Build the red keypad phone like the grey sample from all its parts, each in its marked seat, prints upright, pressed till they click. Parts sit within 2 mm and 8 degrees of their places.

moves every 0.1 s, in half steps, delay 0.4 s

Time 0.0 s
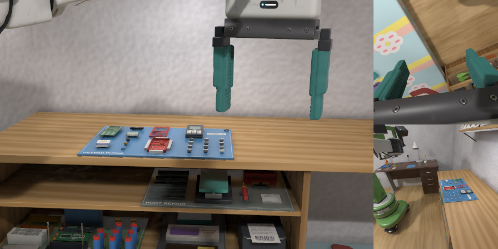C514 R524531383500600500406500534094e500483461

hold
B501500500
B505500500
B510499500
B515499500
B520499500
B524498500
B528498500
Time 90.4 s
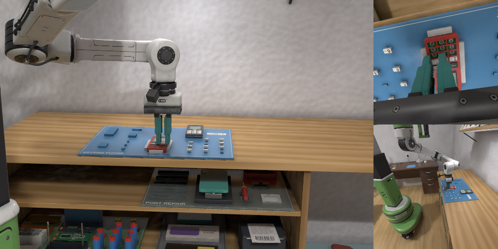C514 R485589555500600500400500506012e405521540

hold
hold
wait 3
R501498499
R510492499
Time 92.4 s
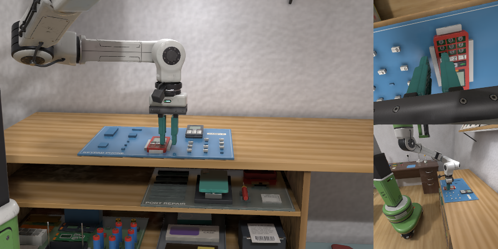C514 R489589555500600500400500507020e408522542

R583492500e579508544
R599498499e595508547
R591508499
R566516500
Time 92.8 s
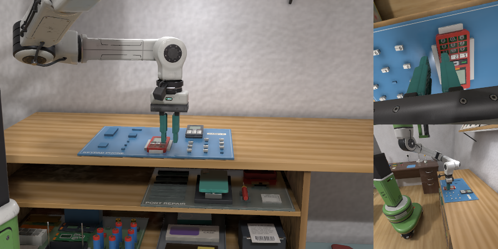C514 R493587555500600500400500507020e413523545

R534520501
R511518500
R500512500
hold
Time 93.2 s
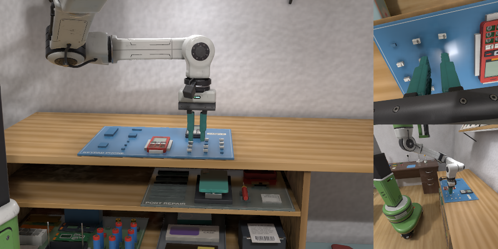C514 R511588555500600500400500507020e430525553

hold
hold
R500498500500502500497
R500500500500502500496
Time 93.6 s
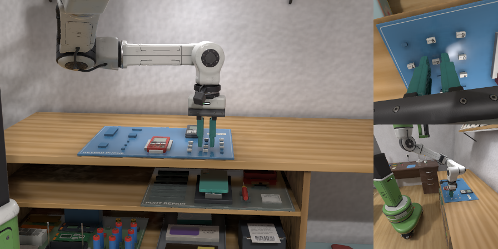C514 R514591555500600500400500507020e431527552

hold
hold
R500498500500500500497
hold
R500498500500500500497
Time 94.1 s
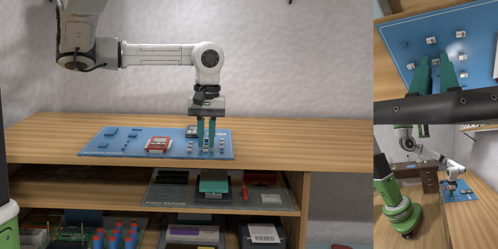C514 R514591555500600500400500508016e431527552

hold
hold
hold
R487486498
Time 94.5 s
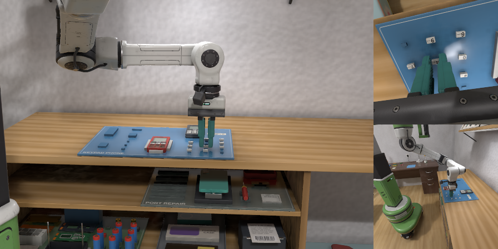C514 R514591555500600500400500508012e431527552

R472472497
R446474496
R424486496500498500500e427484476
R412496496e418482468
R412498496
R414500494
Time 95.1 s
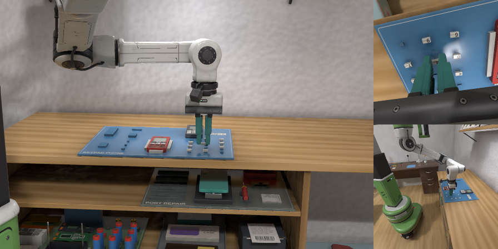C514 R510587555500600500400500508012e425525551

R415500496
R431506498
R451510498
R473508498
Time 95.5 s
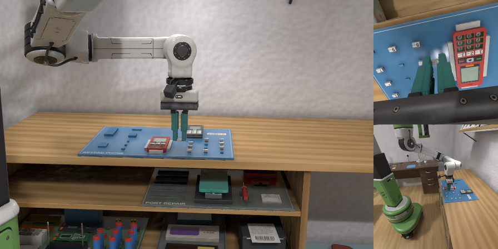C514 R492586554500600500400500507012e407521542

hold
R500500500
hold
hold
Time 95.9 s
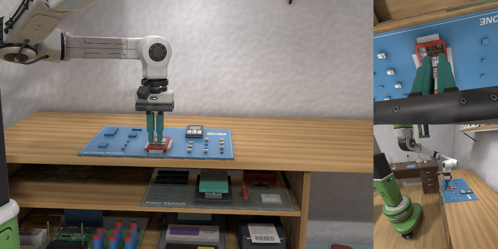C514 R479588553500600500400500507012e398520535

R500500500
R500504500
R500506500
R500508500
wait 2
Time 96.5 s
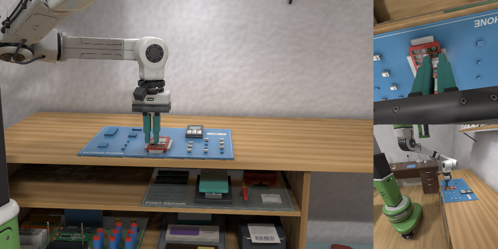C514 R478588553500600500400500507012e398520535

hold
R500500500500500500508
hold
hold
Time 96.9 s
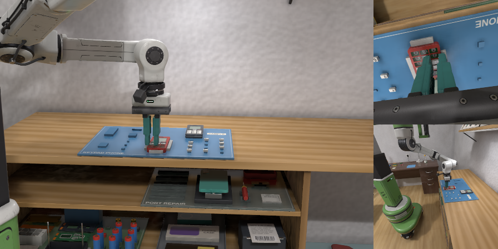C514 R478589553500600500400500507012e398521535

hold
hold
hold
R504496499
R516488499
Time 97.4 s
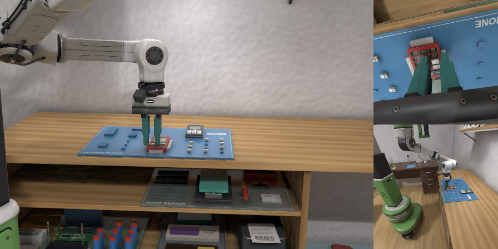C514 R478589554500600500400500507020e398521535

R520488497e515494519
R514498497
R506508500
R503516500
R501516499
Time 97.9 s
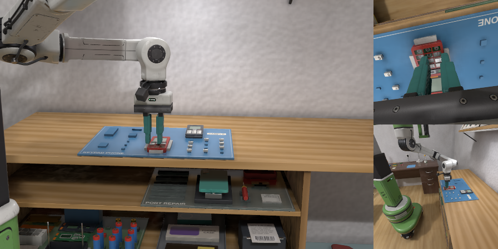C514 R481587553500600500400500507020e400520537

hold
hold
R500498500
R504488501
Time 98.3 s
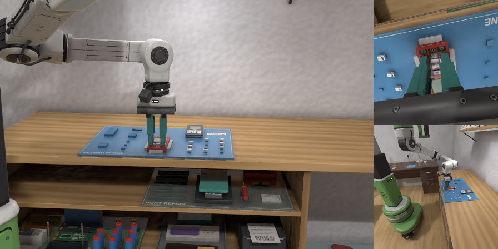C514 R481589553500600500400500507020e401521537

R525482509500498500500
R551484521
R576492532500496500500
R593496541500496500500
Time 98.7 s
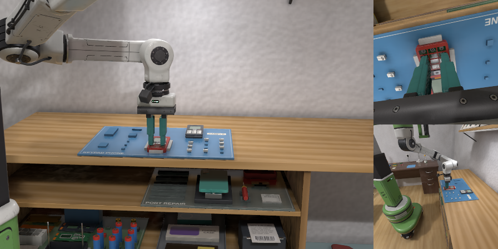C514 R482588554500600500400500507020e401521538

R600498543500496500500e598504555
R601498544500496500500e598498550
R601498544501494499500e598498541
R598502541e597498534
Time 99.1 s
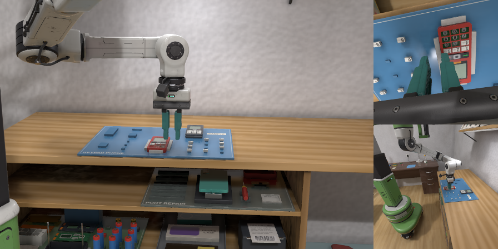C514 R496586560500600500400500505020e415523547

R580510534501496499500
R558516525
R529520516
R511520506
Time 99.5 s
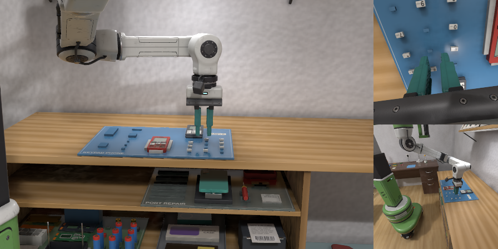C514 R517586569500600500400500501020e436522556

R501512501
hold
hold
hold
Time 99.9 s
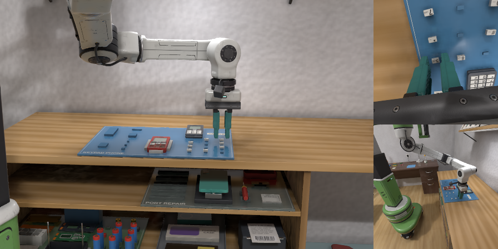C514 R525590572500600500400500500020e445524557

hold
R499498499500500500497
R500498500500500500496
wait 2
R500500500500500500497
hold
R501500499500500500497
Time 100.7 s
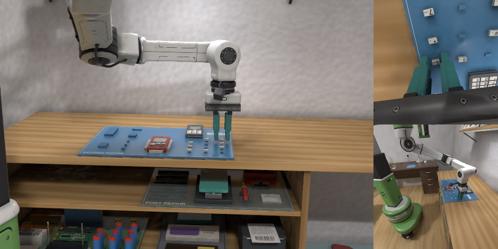C514 R525591572500600500400500500020e445524557

hold
hold
hold
R486484494
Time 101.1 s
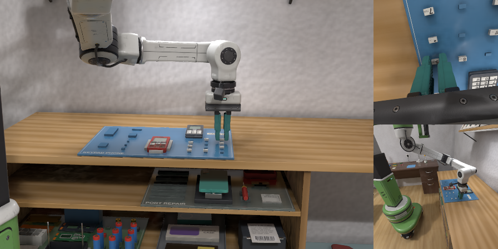C514 R525591573500600500400500500012e445524557

R470472487
R445474478500502500500
R427486468500504500500e424494482
R416494462500504500500e417496475
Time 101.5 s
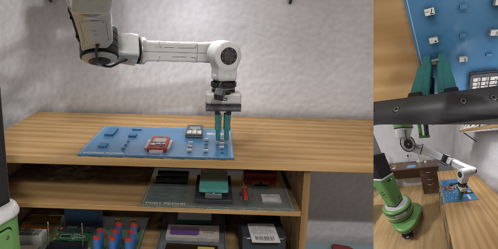C514 R525590572500600500400500500012e444524557

R416498462499504501500e417498469
R414500463499504501500e417498463
R414500463499504501500e416494459
R413500462
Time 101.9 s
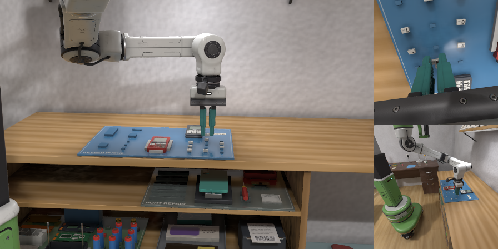C514 R511586566500600501400500502012e429523554

R417502463499504501500
R433506471
R452510479500502500500
R475508488
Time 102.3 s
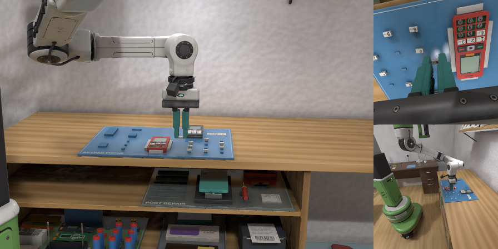C514 R493586558500600500400500505012e411522545

hold
hold
hold
R500500500
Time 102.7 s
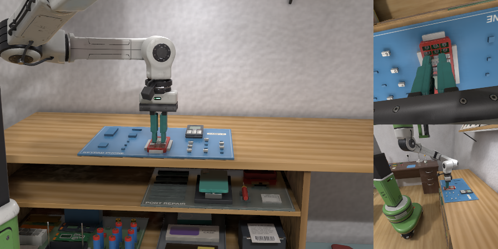C514 R482588553500600500400500507012e401521537

R501504501
R503506500
R501508499
hold
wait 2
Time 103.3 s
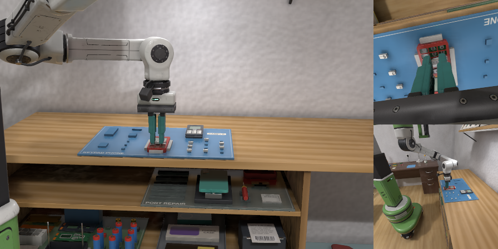C514 R482588553500600500400500507012e401522537

hold
R500500500500500500507
hold
hold
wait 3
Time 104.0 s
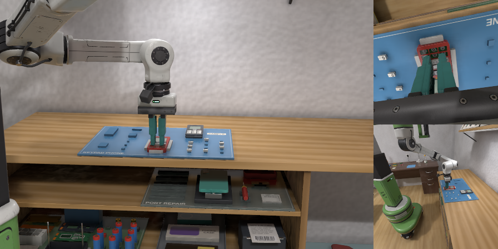C514 R482589553500600500400500507012e401522537

R504496499
R516488499
R518488499
R514498500
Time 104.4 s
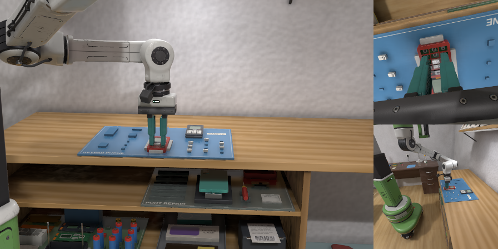C514 R482589553500600500400500507019e401522537

R507508499
R504516499
R501514499
R500510500
